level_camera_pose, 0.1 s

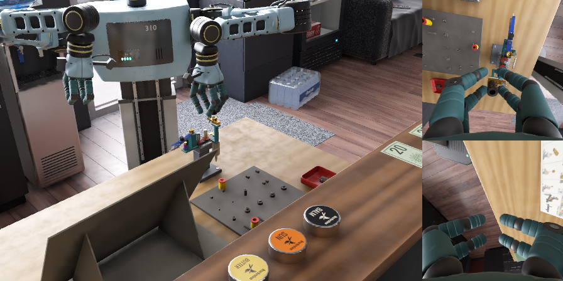R -359 519 1124, -19 98 -8, 40 0 -92, 18, tips 19 -17 109, 19 17 109, -19 17 109, -19 -17 109. L -24 594 1237, 0 100 -4, -77 3 64, 14, tips 19 15 131, 19 -15 131, -19 -16 131, -19 16 132. Base. Camera 1639, -1 49 87, 100 3 0
R410630531481598492540500408018t500500500i500500500m500500500r500500500 L494648559500600496423503564014t500500500i500500500m500500500r500500500 B500500500

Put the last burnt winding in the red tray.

L511650556503599486406508534014m500505499r500495498
